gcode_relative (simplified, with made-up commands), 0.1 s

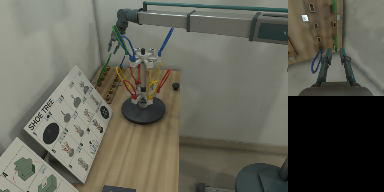R 1021 -388 180, 40 0 -92, 92 0 40, 24. Base. Camera 652 834 749, 12 -80 -59, -99 -14 -1

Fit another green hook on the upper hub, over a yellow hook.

G91 G1 X1.5 Y0.2 Z-3.7 A0.0 B-0.2 C-0.2 S24.0
